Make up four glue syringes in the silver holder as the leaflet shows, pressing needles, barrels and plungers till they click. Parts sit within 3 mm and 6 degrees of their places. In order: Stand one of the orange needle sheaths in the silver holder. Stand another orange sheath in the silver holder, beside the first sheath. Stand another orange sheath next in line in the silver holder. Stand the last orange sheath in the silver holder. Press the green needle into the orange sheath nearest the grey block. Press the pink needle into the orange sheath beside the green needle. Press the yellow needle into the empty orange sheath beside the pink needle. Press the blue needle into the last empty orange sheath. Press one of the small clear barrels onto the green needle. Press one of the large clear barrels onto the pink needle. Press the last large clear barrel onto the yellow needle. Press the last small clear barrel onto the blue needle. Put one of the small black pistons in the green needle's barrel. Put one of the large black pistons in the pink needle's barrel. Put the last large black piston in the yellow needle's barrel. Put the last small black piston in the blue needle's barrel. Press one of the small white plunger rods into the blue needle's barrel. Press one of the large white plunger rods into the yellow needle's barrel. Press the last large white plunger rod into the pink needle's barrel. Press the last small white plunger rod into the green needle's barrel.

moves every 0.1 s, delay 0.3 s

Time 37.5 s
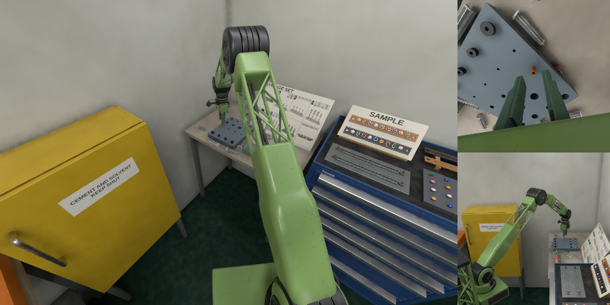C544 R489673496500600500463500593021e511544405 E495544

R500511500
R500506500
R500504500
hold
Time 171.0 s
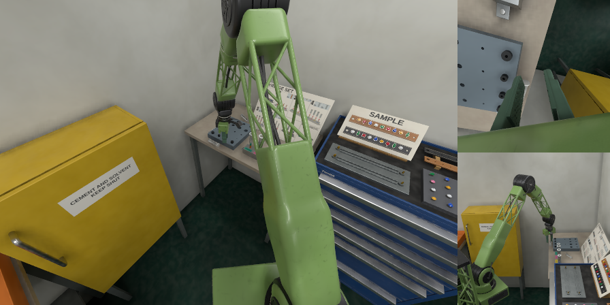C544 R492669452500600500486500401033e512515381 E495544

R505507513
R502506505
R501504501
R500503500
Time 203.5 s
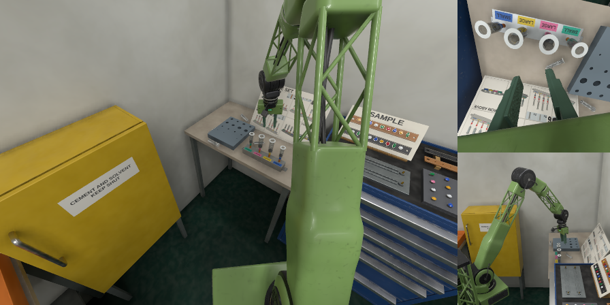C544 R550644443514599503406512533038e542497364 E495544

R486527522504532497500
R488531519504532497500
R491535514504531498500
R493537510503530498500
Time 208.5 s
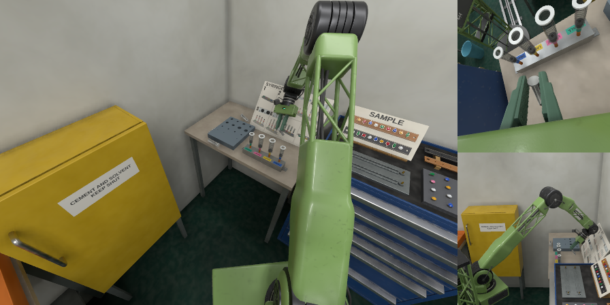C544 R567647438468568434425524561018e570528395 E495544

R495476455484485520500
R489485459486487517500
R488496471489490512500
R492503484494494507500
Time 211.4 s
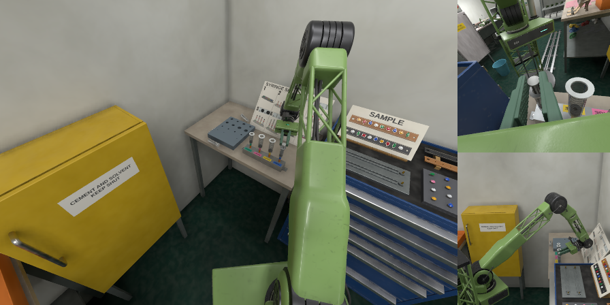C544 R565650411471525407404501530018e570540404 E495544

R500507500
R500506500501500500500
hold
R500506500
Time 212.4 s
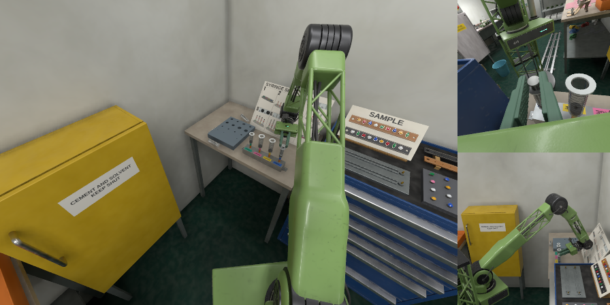C544 R565651411471524407404500530018e571541405 E495544

hold
hold
hold
R500501500
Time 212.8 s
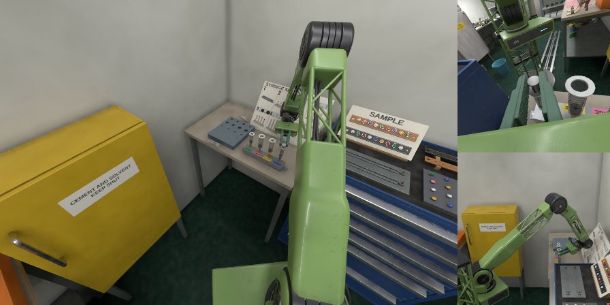C544 R565650411471525407404500530018e570540404 E495544

R500502500
hold
R500501500500500500514
hold
R500500500
hold
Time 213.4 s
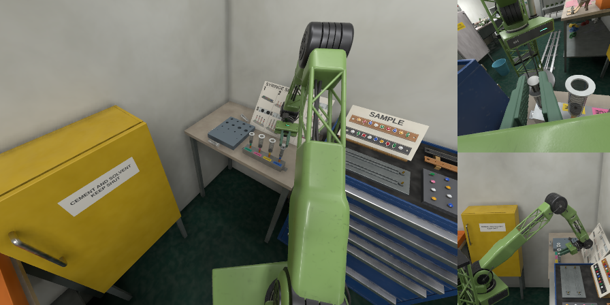C544 R565650411471525407404500530018e571540404 E495544

hold
hold
R501496501
R501490503
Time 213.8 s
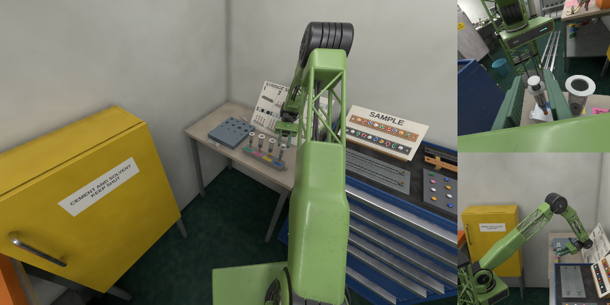C544 R565650411471525407404500530032e570540404 E495544

R498481505503498501500
R493476508507495502510
R481476511513491502500
R469482516517487503500
R459492520520485504500
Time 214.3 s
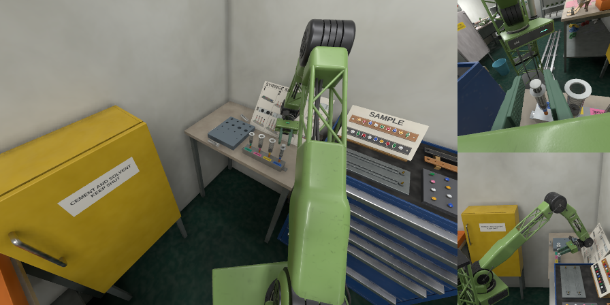C544 R564645413473527408404499528032e568535400 E495544

R455504522522484504500
R453511522523484504500
R452514523523484504500
R453516523523484504500
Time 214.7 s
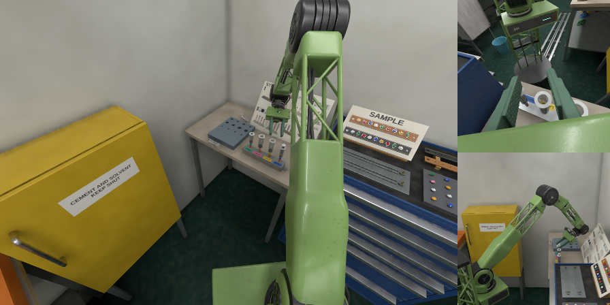C544 R548640421491553416401488504042e550524393 E495544

R453517524523483504500
R453517524524483504500
R453518524524484505500
R453518523523484505500
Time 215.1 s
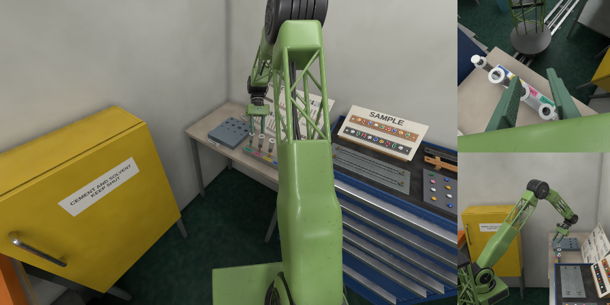C544 R528646431505578437404486475042e533517387 E495544

R453519524523484504500
R453521524524484504500
R454523524524484505500
R457527522524484505500
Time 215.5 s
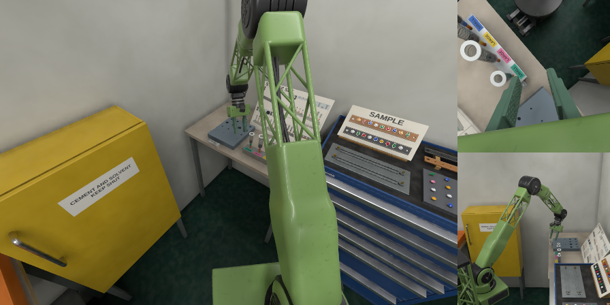C544 R510653440511593464413492452042e518513381 E495544

R460531521523484504500
R469534516521485504500
R479535512518487504500
R488529506512492503500
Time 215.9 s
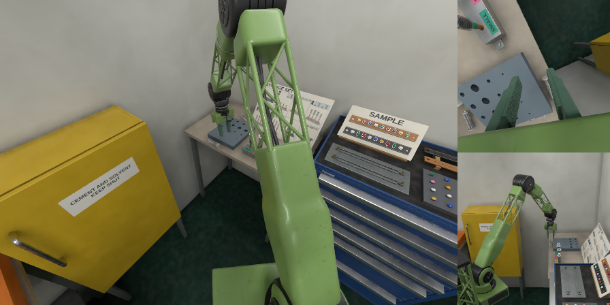C544 R491663450510600500427507432042e507514378 E495544

R495520502506496502500
R500511501503499501500
R501507500
hold
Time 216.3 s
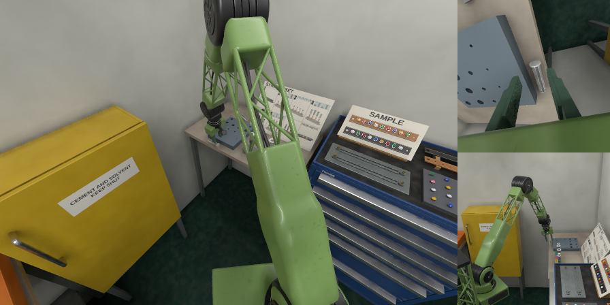C544 R482677455503597523438520424042e502518381 E495544

R501501500
hold
hold
R501506501500500500486
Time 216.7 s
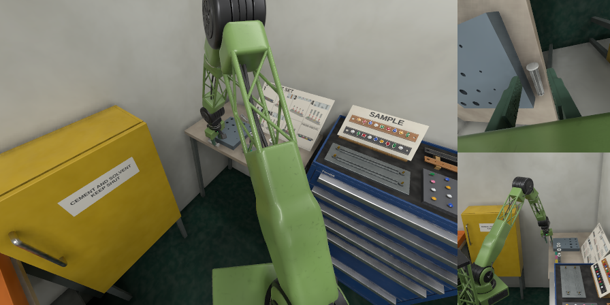C544 R482678455503597524438521424042e501519382 E495544

R502512502
R502517503
R502517503
R502516503
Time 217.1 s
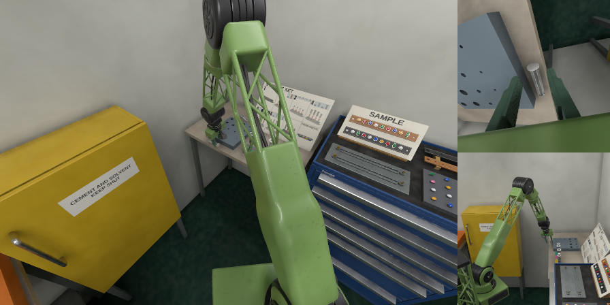C544 R483681455503597524438521424028e501521383 E495544

R502513502
R501507501
R501504501
R500502500
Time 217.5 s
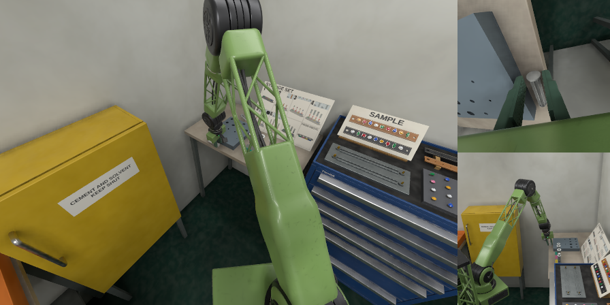C544 R484687456503597524438521424028e501525387 E495544

R500501500
hold
R500500500500500500472
hold
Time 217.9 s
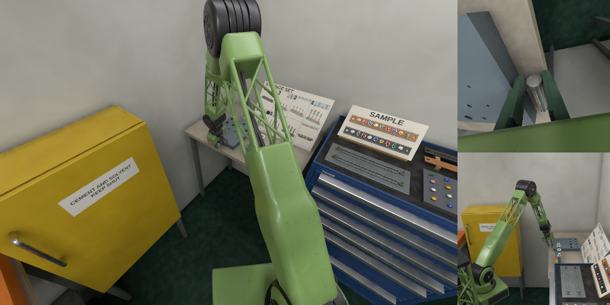C544 R484689456503597524438521424028e501526388 E495544

hold
hold
hold
hold
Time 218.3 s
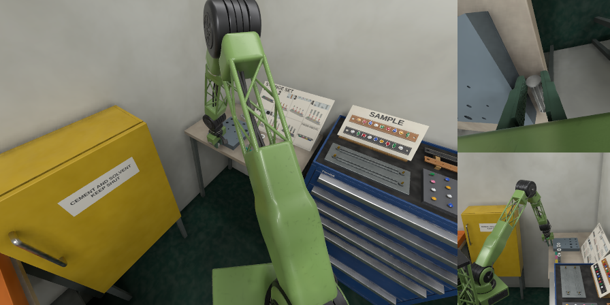C544 R484689456503597524438521424023e501526388 E495544

R500496500
R501490500
R502481499498500497500
R505472498496499494500
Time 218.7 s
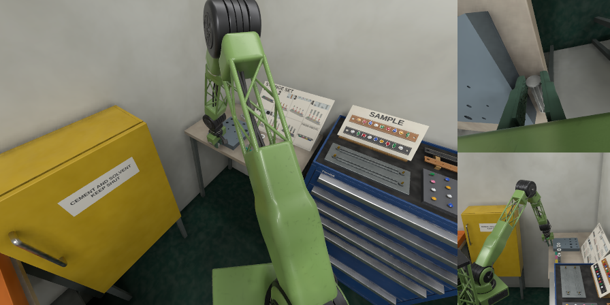C544 R484688456503597524438521424022e501526388 E495544

R512462494494497489500
R521457490491496484500
R528456488489496481500
R534459486489497479500
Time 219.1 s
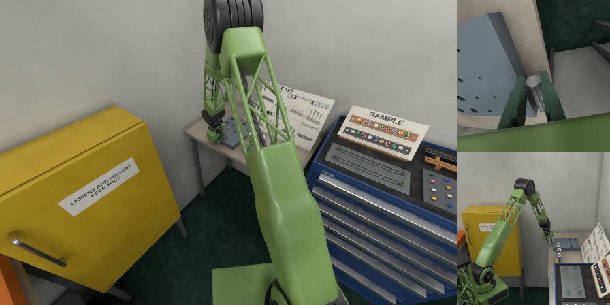C544 R486679456509597521441522423022e502519382 E495544

R538461484489496479500
R540464483489496479500
R542465483488496479500
R543465482488496479500
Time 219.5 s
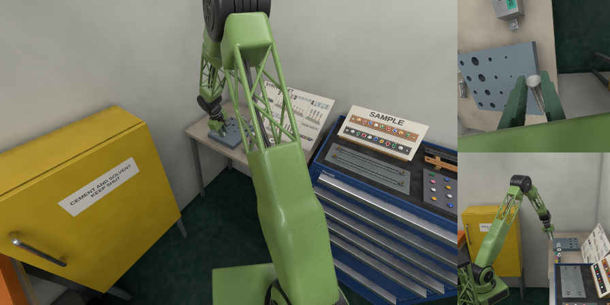C544 R498661450534594508452524416022e503512375 E495544

R543466482489496479500
R543466482489496479500
R543466482489496478500
R543467482489496478500
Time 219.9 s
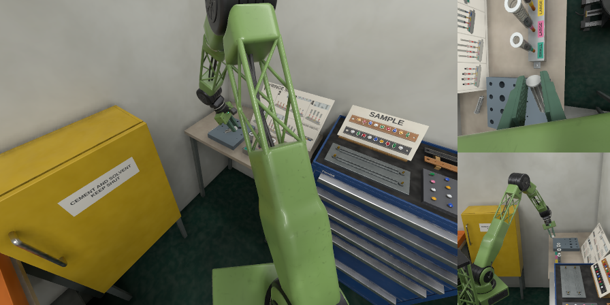C544 R516646442559581496464521409022e505509372 E495544

R544468482488496479500
R544469482488496479500
R545471481489496479500
R545476481489496479500
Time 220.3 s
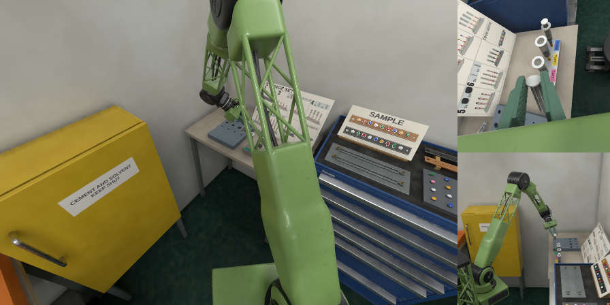C544 R536630434582556488476514404022e508507370 E495544

R540492484490496481500
R530508488491497484500
R518515493494498489500
R509515497497499494500
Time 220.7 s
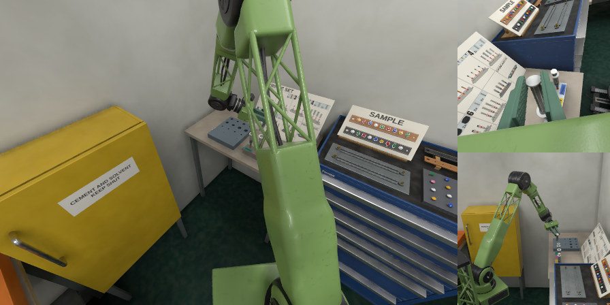C544 R552621427594532487484505401022e512507372 E495544

R503510499
R500506500
R500502499
hold
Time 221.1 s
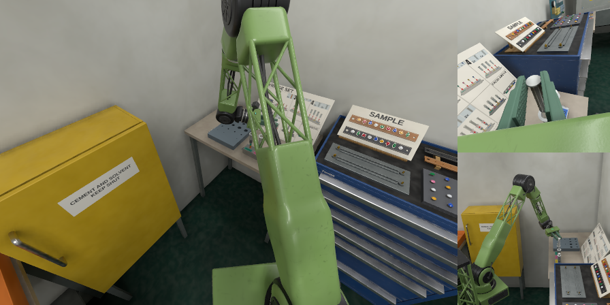C544 R559626424598517487487500401022e512513379 E495544

hold
hold
R500504501
R500508501
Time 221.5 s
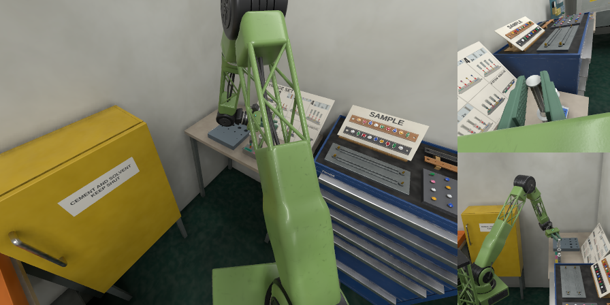C544 R559627424598518487487500401022e512514380 E495544

R500510502
R500509501
R500507500
R500505500
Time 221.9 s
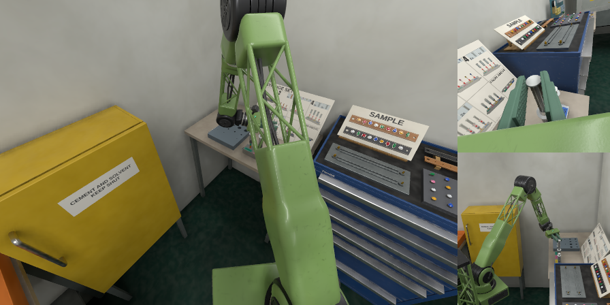C544 R559630424598517487487500401022e511516382 E495544

hold
R500501500
hold
hold
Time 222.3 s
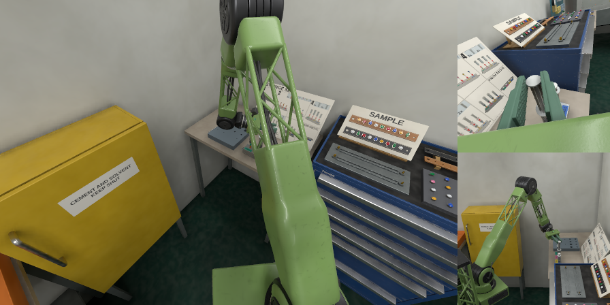C544 R559632424598518487487500401022e511517383 E495544

R500511500
R500521499
R500528500
R500527499
R500523499
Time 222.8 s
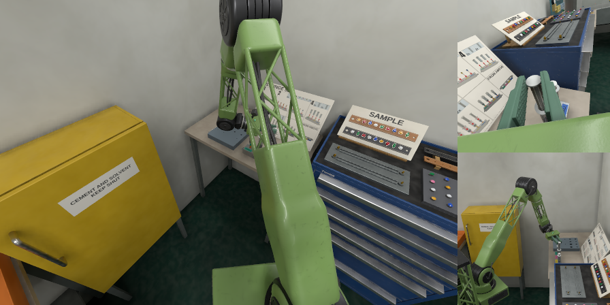C544 R559638424598517487487500401022e510520386 E495544

R500515500
R500509499501500501500
R500508500
R500506500
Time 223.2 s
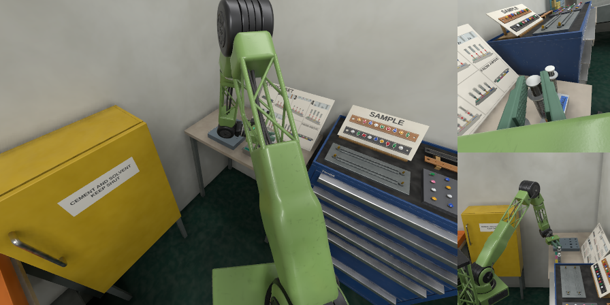C544 R559646424598517487487500401022e509527392 E495544

R500507501
R500507501
hold
hold
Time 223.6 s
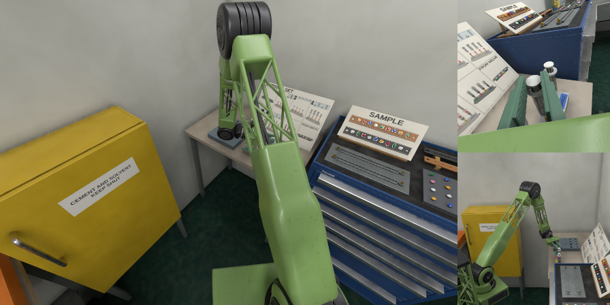C544 R559647424598517487487501401022e508528393 E495544

hold
R500502500500500501500
R498498500500500500500
R497497500500500499500
R496497500501500497500
R497498500
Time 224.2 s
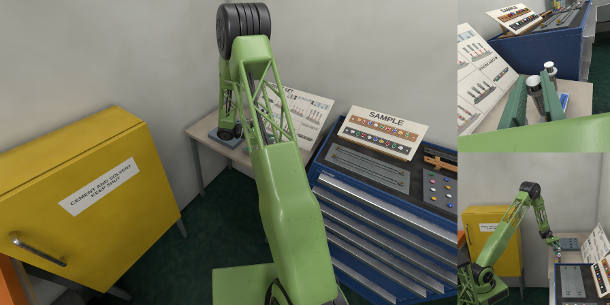C544 R559647424598516487487501401022e508528392 E495544

hold
hold
hold
R503501500499500502500
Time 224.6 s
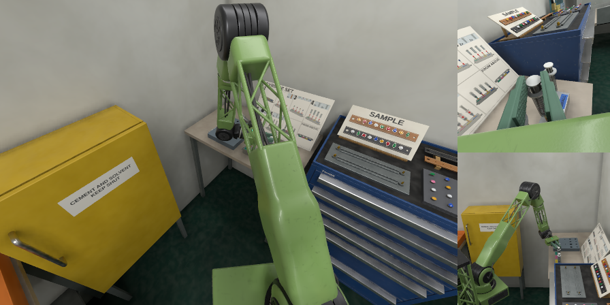C544 R557646424598514488487502401022e506529393 E495544

R506501500499500504500
R506501500500500505500
R504501501500500504500
hold
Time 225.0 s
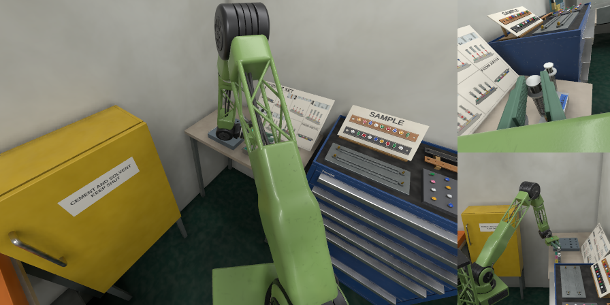C544 R559646424598516487487501401022e508528392 E495544

hold
hold
R499500500
R499500500500500499500
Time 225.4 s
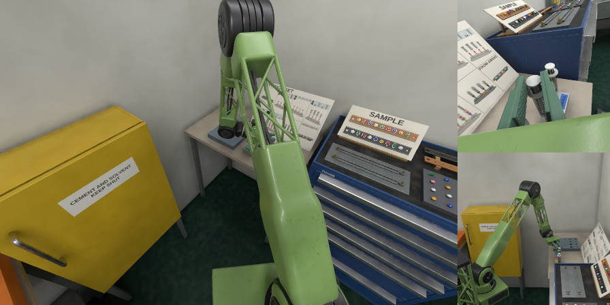C544 R560646424597519487487500401022e509526391 E495544

hold
hold
hold
R500500500500500500513
